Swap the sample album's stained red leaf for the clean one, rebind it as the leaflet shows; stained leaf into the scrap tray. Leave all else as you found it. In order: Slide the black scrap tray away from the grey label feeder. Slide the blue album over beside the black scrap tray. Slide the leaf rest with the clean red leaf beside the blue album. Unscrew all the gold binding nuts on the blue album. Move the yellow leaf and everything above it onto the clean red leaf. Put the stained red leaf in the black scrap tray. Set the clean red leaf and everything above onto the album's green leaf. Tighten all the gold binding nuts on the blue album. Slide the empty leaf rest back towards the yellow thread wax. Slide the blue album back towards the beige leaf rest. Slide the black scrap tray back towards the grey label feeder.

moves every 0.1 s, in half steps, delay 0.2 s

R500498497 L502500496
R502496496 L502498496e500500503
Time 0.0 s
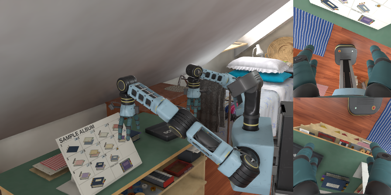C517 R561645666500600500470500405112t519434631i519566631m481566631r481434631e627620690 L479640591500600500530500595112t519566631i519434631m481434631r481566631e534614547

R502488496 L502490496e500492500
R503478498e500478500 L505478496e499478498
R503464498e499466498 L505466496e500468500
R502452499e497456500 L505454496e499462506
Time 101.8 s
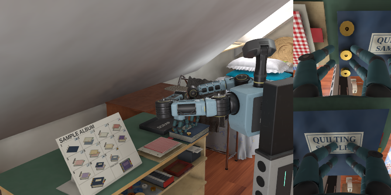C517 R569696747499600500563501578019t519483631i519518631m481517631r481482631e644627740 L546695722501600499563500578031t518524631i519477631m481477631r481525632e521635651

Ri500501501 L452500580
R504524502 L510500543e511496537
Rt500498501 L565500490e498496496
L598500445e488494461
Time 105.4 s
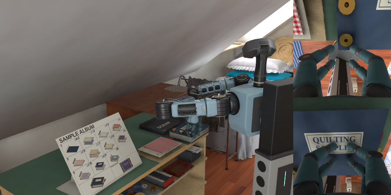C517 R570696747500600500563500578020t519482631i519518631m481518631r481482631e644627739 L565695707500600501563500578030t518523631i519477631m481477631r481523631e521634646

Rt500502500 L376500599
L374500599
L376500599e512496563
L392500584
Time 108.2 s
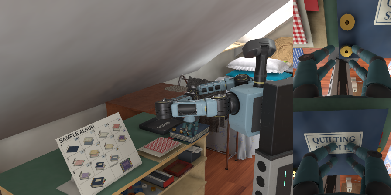C517 R570696747500600500563500578020t519482631i519517631m481517631r481482631e644627739 L559695712500600500562500578032t518525632i519477631m481477631r481523631e521634646

Rt500499500m500502500 L376500597
Ri500504500 L381500595
L424502585e518496570
Rt500499501 L476500566
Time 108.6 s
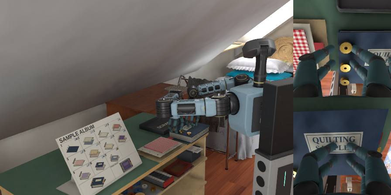C517 R570696747500600500563500578020t519482631i519517631m481517631r481482631e644627739 L539695728501600499562500578032t518525632i519477631m481477631r481525631e522635654

Ri500503501m500501501 L541500518
L586500466
L609500426
L621500409
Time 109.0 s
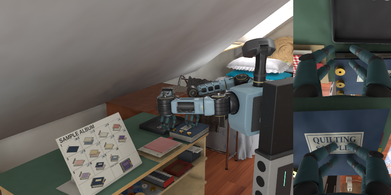C517 R569696747500600499563501578020t519483631i519518630m481518631r481483631e644627740 L532695739501600500562500578030t519523631i519477631m481477631r481523631e524634663

Rr500496501 L625500405
Ri500502501r500496501 L627502405i500506499
Ri500502502r500495502 L626502403
Rt500497501 L621502405
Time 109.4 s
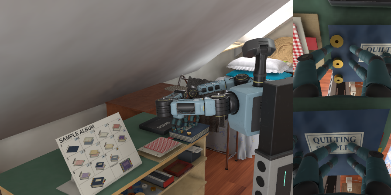C517 R569696747500600500563500578020t519483631i519519631m481519631r481483631e644627740 L550695725499600501562500578032t519523631i519474632m481473632r481523631e522635655

L578500417
L524500436
Rm500500501 L461502486
Rt501498501 L416502538e497488484
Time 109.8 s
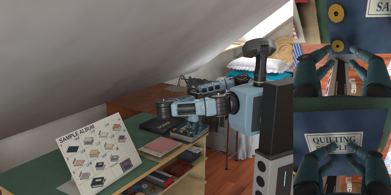C517 R570696747500600500563500578020t518482631i519518631m481518631r481482631e644627740 L569695709499600501562500578033t519523631i519474632m481476631r481523631e521636650

L390502576
L379500593
L377500597
Rm500502501 L374500599r500495499
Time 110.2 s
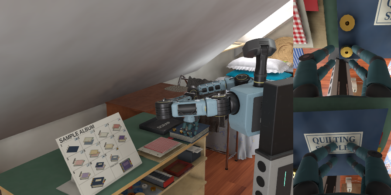C517 R570696747500600500563500578020t519482631i519517631m481517631r481482631e644627739 L559695712500600500562500578032t518525632i519477631m481477631r481523631e521634646

L374500599
Rt500499501 L380500597
Ri500504501 L424500585
L478500564
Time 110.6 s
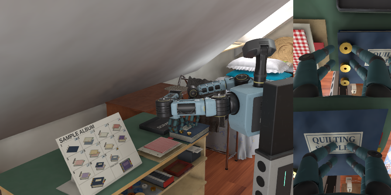C517 R570696747499600500563500578020t519481631i519517631m481517631r481481631e644627740 L539695728501600499562500578032t518525632i519477631m481477631r481524631e522634654

Ri500504501m500502501 L541500516
L586500466e492496475
Rr500496502 L609500428e486490455
L623500409e487496449
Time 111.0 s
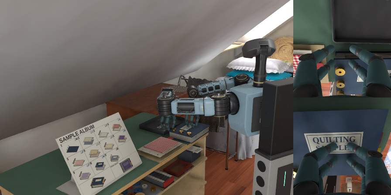C517 R569696747500600500563500578020t519482631i519518631m481518631r481482631e644627740 L532695738501600499562500578030t519523631i519477631m481477631r481523631e524635663

Ri500504501 L625502405e490500455
L628502403e495502467
L626502403
Rr500495502 L622502403
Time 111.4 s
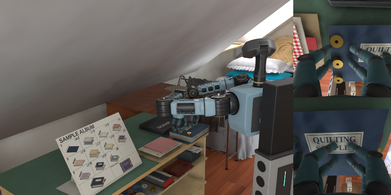C517 R569696747500600500563500578020t519483631i519518631m481518631r481483631e644627740 L550695725499600501562500578032t519523631i519474632m481472632r481523631e522634655

Rt500497501 L578500417
L524500436
Rr500495502 L461502486
Rm500502502r500495502 L416502538
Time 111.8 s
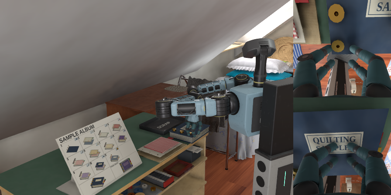C517 R570696747500600500563500578020t519483631i519518631m481518631r481483631e644627740 L568695711499600501562500578034t519523631i519473632m481476631r481523631e521635650

Ri500503502 L392502576
L379502593
Rr500495502 L377500597
Ri500503501 L374500599e507496553
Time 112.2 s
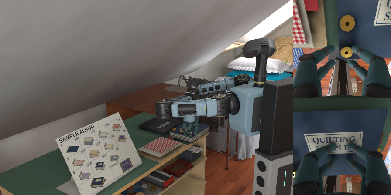C517 R570696747500600500563500578021t519482631i519518631m481517631r481482631e644627739 L559695712500600500562500578032t518525632i519477631m481477631r481523631e521634646

L376500599e510492563
Rr500496502 L381500595e514494568
Rt500499501m500504501 L411500570e511498549
Le507500529
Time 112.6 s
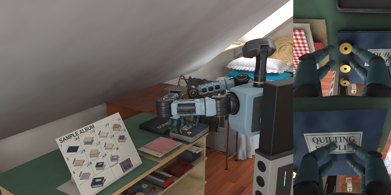C517 R570696747500600500563500578021t519481631i519518631m481517631r481481631e644627739 L539695728501600499562500578032t518525632i519477631m481477631r481524631e522634654

Rm500504501 L481500514
Rm500504501
Rt500499500r500496501
hold
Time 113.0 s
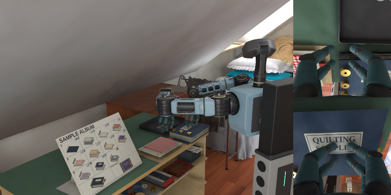C517 R569696747500600500563500578021t519482631i519519631m481518631r481482631e644627740 L528695736501600500562500578030t519523631i519477631m481477631r481523631e523634661

L507500509
L518500524500498500500
Ri500502501 L541500516
Rm500504501 L574502481
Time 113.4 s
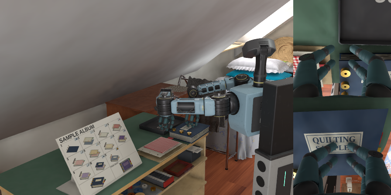C517 R569696747500600500563500578021t519482631i519519631m481518631r481482631e644627740 L528695736500600500562500578030t519523631i519477631m481477631r481523631e523634661

Rr500496502 L600502441
L616500416
Ri500501501 L625500407
L627500405
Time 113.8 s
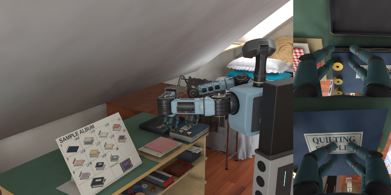C517 R569696747500600500563500578021t519482631i519519631m481518631r481482631e644627740 L538695735499600500562500579030t519523631i519477631m481472632r481523631e523634660

L629502406
Rr500495502 L625502405
L603502409i500506499
Ri500500501 L551500424
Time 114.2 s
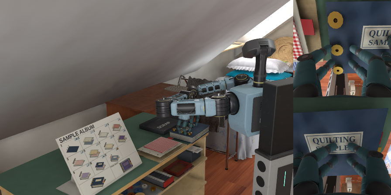C517 R570696747500600500563500578021t518482631i519519631m481518631r481483631e644627740 L558695719499600501562500579035t519523631i519472632m481475631r481523631e521635653

L492502459
L437502512
Rm500504502 L400502557i500501500e499486494
L384500586i500499500e501490516
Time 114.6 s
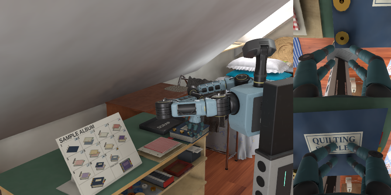C517 R570696747500600500563500578021t518482631i519519631m481518631r481482631e644627739 L569695706499600501562500579030t519523631i519477631m481477631r481523631e521635647

Rt501499501i500500501 L375500595i500499500
Rm500504502 L373500597
L373502595
L374500597
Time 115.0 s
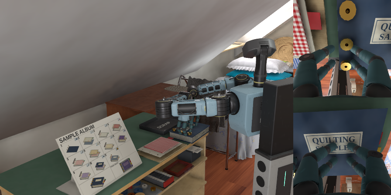C517 R570696747500600500563500578021t519481631i519518631m481518631r481482631e644627739 L552695717501600500562500579033t518526632i519477631m481477631r481525631e521634648

L395500591
Rt500500501 L449500576r500499500
Rm500505502 L508500541
Rr500496502 L565500490
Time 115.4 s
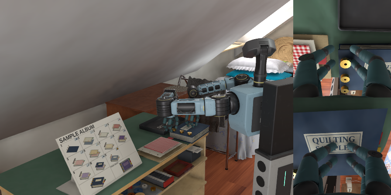C517 R570696747500600500563500578021t519481631i519518631m481517631r481482631e644627740 L534695731501600499562500579031t518524631i519476631m481477631r481526632e523634658

L599500447
L616502418e487496451
Rm500505501 L625502409e488494453
Rt500499500i500499500r500495502 L625502405i500502500
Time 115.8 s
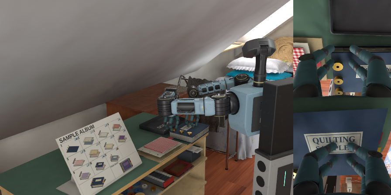C517 R569696747500600500563500578021t519482631i519518631m481518631r481482631e644627740 L538695734500600500562500579030t519523631i519476631m481472632r481523631e523635660

L629502406i500504499
Rm500504501 L625502405
Ri500499500 L603500411i500506499
L551500424i500502500
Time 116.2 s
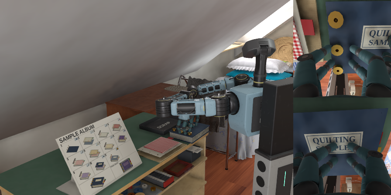C517 R569696747500600500563500578021t519482631i519519631m481518631r481483631e644627740 L555695721499600501562500579035t519523631i519472632m481475631r481523631e521634652

Ri500499500 L492500459i500505499
Rr500495502 L437502510i500501500
Ri500499500 L402502557
L384502584
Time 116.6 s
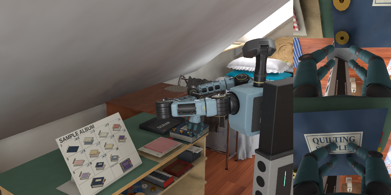C517 R570696747500600500563500578021t519482631i519518631m481518631r481482631e644627739 L569695706499600501562500579030t519523631i519477631m481477631r481523631e521635647

L377500593e503496532
L375500597e504492543
Rr500495502 L373500597
L374500597
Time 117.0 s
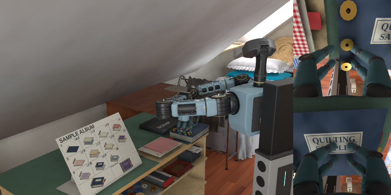C517 R570696747499600500563501578021t519482631i519518631m481518631r481482631e644627740 L555695715501600500562500579031t518524631i519477631m481477631r481527632e521634648

Ri500498500 L397500589
L449500578
L510500543
Rt501500500m500504502 L565500492
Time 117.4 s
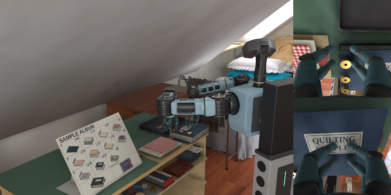C517 R570696747500600500563500578021t519482631i519518631m481518631r481482631e644627740 L534695731501600499562500579031t519524631i519477631m481477631r481527632e523634658

L600500445
L616500418
L625500409
Rt500500501 L625500405
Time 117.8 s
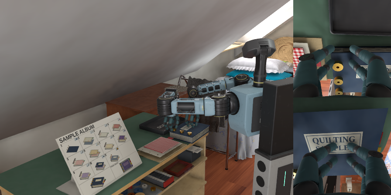C517 R570696747500600500563500578020t519482631i519518631m481518631r481482631e644627740 L538695734500600500562500579030t519523631i519477631m481472632r481523631e523634660

L629502406i500504499
L625502405e498500484
L603500411e498498484
L551500424
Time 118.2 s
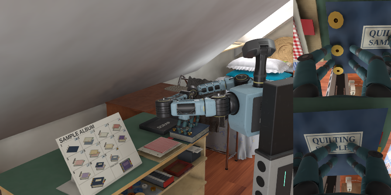C517 R570696747500600500563500578020t519482631i519518631m481518631r481482631e644627740 L558695719499600501562500579034t519523631i519473632m481475631r481523631e521635652

Rt499500501 L492500459
L437502510
Ri500499501 L402502557
Ri500501500r500494502 L384502586
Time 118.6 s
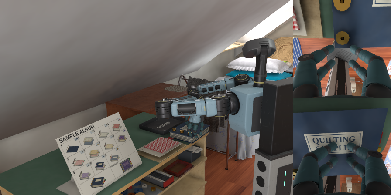C517 R570696747500600500563500578019t519482631i519517631m481518631r481482631e644627739 L569695706499600501562500579030t519523631i519476631m481477631r481523631e521634647

Rt499499500 L377502595t500496499
Ri500502500 L375500597
L373500595e507498551
L374500597e511496559
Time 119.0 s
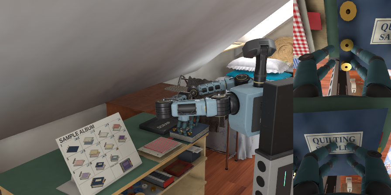C517 R570696747499600500563501578019t519482631i519517631m481518631r481482631e644627740 L552695717501600500562500579033t518526632i519477631m481477631r481526632e521634648

L392500580
L431498554
hold
Ri500502501
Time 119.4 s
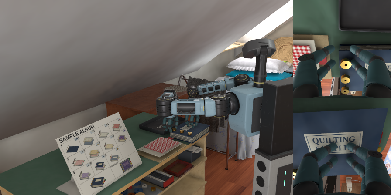C517 R570696747500600500563500578019t518482631i519517631m481518631r481482631e644628739 L534695731501600499562500579030t518523631i519477631m481477631r481527632e523634658

hold
hold
R502516500i500503501 L502496502
R502508500t500499501 L500490502
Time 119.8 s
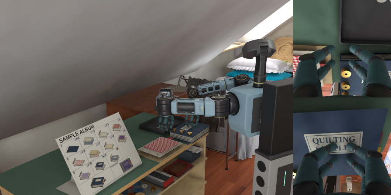C517 R570696747500600500563500578019t518482631i519517631m481518631r481482631e644628739 L528695736500600500562500579030t518523631i519477631m481477631r481523631e523634660

R502496500 L500480502
R502480500r500494502 L502470500
R504466500 L502464498
R504456498i500499500m500500499r500499500 L504462498
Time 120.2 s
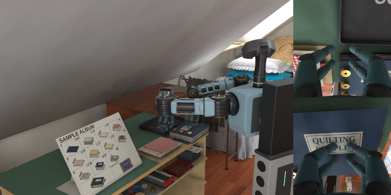C517 R569696747500600500563500578020t518482631i519518631m481518631r481482631e644627740 L527694736500600500562500579030t518523631i519477631m481477631r481523631e523633660

R506460497m500498499r500504499 L504468496
R504470498t500501499m500497498r500505498 L504476498
Rm500498499 L502486500
R502492498
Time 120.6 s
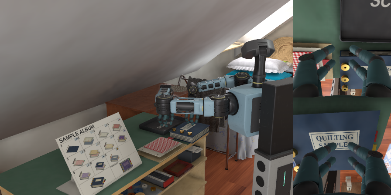C517 R569690748500600500563500578022t518481632i519519632m481520632r481478633e645624740 L527688736500600500562500579030t518523631i519477631m481477631r481523631e523632659

Rm500499500
hold
hold
hold
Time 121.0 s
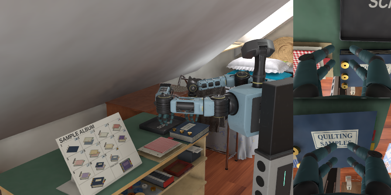C517 R569688748500600500563500578020t518482631i519518632m481519631r481482631e645623740 L527686736500600500562500579030t518523631i519477631m481477631r481523631e523631659

hold
hold
L504498496
L507498495
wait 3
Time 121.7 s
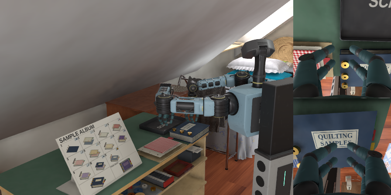C517 R569688747500600500563500578020t518482631i519518632m481518631r481482631e645623740 L527686736500600500562500579030t518523631i519477631m481477631r481523631e523631659

hold
R505498490504500504500t500488500i500512499m500512500r500488500 L502500500500486502500t500512500i500488500m500488500r500512500
R508498477507500509500t500480500i500520499m500520500r500480500 L504498502500470502500t500515500i500485500m500485500r500515500
R514496455512498517500t500482500 L508496505502442504500
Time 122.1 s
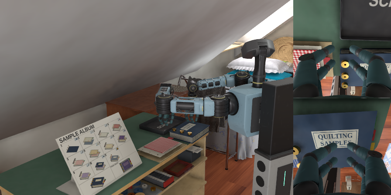C517 R569688747500600500563500578021t518482631i519519632m481518631r481482631e645623740 L528686736500600500561500579030t518523631i519477631m481477631r481523631e523631659

R520494436518498526500 L511496507501416506500
R524492420521498530500i500505500 L513496509501396508500
R526492414523498532500e529440509 L513496509501386510500
R524494418521498530500 L513494511499382510500
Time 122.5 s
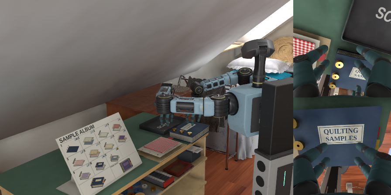C517 R570688742492599507562500578057t518463631i519536631m481536631r481464631e650618744 L528686736498600500537501593058t518537631i519463631m481463631r481537631e523631660

R523496424519496528500 L513494511499382510500
R520498432518496524500 L513496511497382510500
R518496437516496522500 L513496511495380510500
R515496451512498517500 L513494511495380508500
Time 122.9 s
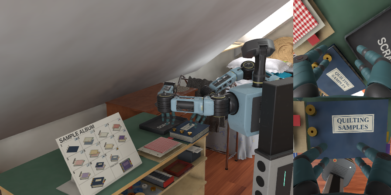C517 R574686727472594522561500579060t518462631i519538631m481538631r481462631e655608745 L530685739493600496464501593059t518538631i519462631m481462631r481538631e524631664

R511496465509500513500 L513494511493380507500e518498542
R508498479 L513494513493380505500e518498540
L511494513492382503500e518496540
L515496511486384501500
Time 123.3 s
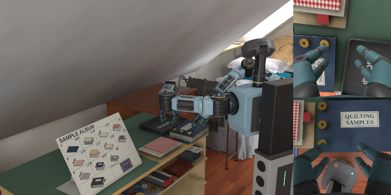C517 R576686720464589528560500580060t518462631i519538631m481538631r481462631e654604742 L532685740494599489417501555059t518538631i519462631m481462631r481538631e527631670

L519498512480388498500
L525502512475392492500
L529504511471396487500
L531506511467402483500
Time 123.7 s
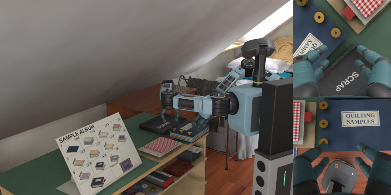C517 R576686719463588528561500580060t518462631i519538631m481538631r481462631e654603741 L534684742504598480400502491059t518538631i519462631m481462631r481538631e530631676

L529506509467410483500
L526506506473428485500
L520502504481446490500
L514500501
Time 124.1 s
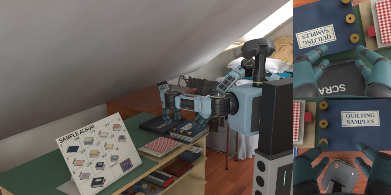C517 R576686719463588528561500580060t518462631i519538631m481538631r481462631e654603741 L539686744529591471426502432059t518538631i519462631m481462631r481538631e535633684

L508500499496486498500
hold
hold
L502498498
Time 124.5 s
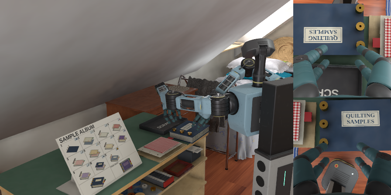C517 R576686719463588528561500580060t518462631i519538631m481538631r481462631e654603741 L541686745538588471440500420059t518538631i519462631m481462631r481538631e537635686

hold
hold
hold
L502496498
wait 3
Rt500490500i500492500
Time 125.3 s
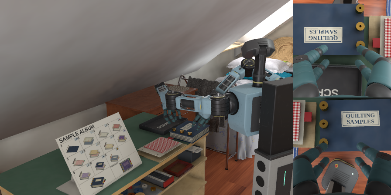C517 R576686719463588528561500580060t518462631i519538631m481538631r481462631e654603741 L541686745538588471440500420059t518538631i519462631m481462631r481538631e537635685

Rt500479501i500484501
Rt500475499i500476495
Rt500471493i500476494
Rt500469487i500477492
Rt500474486i500478490
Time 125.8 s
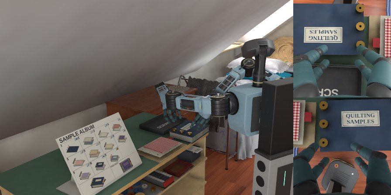C517 R576686719463588528561500580065t518440631i519521630m481538631r481462631e654603741 L541686745538588471440500420059t518538631i519462631m481462631r481538631e537635685

Rt500482489i500479488
Ri500481486
Ri500483485
Ri500486485
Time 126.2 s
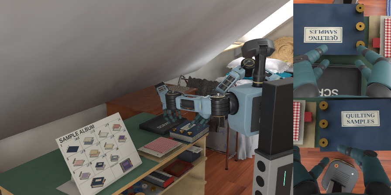C517 R576686719463588528561500580070t518410616i519496619m481538631r481462631e654603741 L541686745538588471440500420059t518538631i519462631m481462631r481538631e537635685

Ri500491487
Ri500495489
Ri500497490
Ri500499491
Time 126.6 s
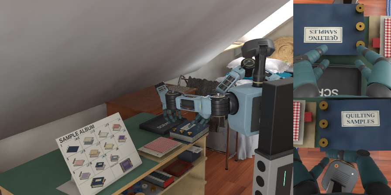C517 R576686719463588528561500580057t518408615i519480602m481538631r481462631e654603741 L541686745538588471440500420059t518538631i519462631m481462631r481538631e537635685

Ri500499491 Lt500517500i500517500
Ri500500491 Lt500522501i500518500
Ri500500492 Lt500528497i500524495
Lt500531490i500524493
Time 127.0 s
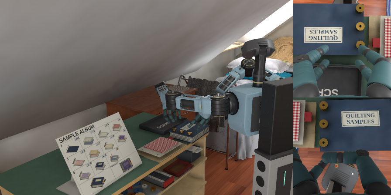C517 R576686719463588528561500580055t518408615i519478592m481538631r481462631e654603741 L541686745538588471440500420061t518546632i519469631m481462631r481538631e537635685

Lt500530486i500523491
Lt500524486i500521489
Li500520487
Li500519485
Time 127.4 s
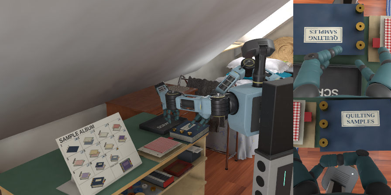C517 R576686719463588528561500580055t518408615i519479585m481538631r481462631e654603741 L541686745538588471440500420071t518583621i519496625m481462631r481538631e537635685

Li500516485
Li500511486
Li500506489
Li500503490
